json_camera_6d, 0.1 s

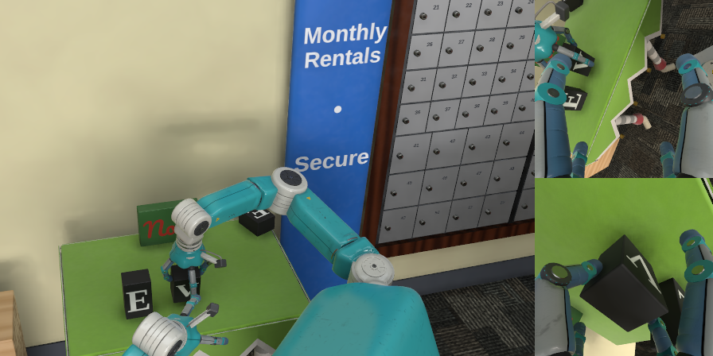R -202 238 1642, -15 69 71, -93 14 -34, 62, tips 0 -38 123, 76 0 122, 0 37 123, -76 0 122. L -159 321 1367, 14 20 97, 97 15 -17, 126, tips 0 73 123, 73 0 123, 0 -73 123, -73 0 123. Camera 1769, 4 -85 -53
{"right": {"position": [-0.202, 0.238, 1.642], "rotation": [0.333, 0.711, -0.620, -0.931, 0.142, -0.337], "gripper": 0.062, "thumb": [0.000, -0.038, 0.123], "index": [0.076, 0.000, 0.122], "middle": [0.000, 0.037, 0.123], "ring": [-0.076, 0.000, 0.122]}, "left": {"position": [-0.159, 0.321, 1.367], "rotation": [0.179, -0.969, 0.170, 0.974, 0.149, -0.173], "gripper": 0.126, "thumb": [0.000, 0.073, 0.123], "index": [0.073, 0.000, 0.123], "middle": [0.000, -0.073, 0.123], "ring": [-0.073, 0.000, 0.123]}}

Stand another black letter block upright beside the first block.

{"right": {"position": [-0.203, 0.240, 1.645], "rotation": [0.340, 0.667, -0.663, -0.931, 0.140, -0.337], "gripper": 0.047, "thumb": [0.000, -0.030, 0.121], "index": [0.075, 0.000, 0.122], "middle": [0.000, 0.027, 0.120], "ring": [-0.076, 0.000, 0.122]}, "left": {"position": [-0.159, 0.321, 1.367], "rotation": [0.179, -0.969, 0.170, 0.973, 0.149, -0.173], "gripper": 0.126, "thumb": [0.000, 0.073, 0.123], "index": [0.073, 0.000, 0.123], "middle": [0.000, -0.073, 0.123], "ring": [-0.073, 0.000, 0.123]}}
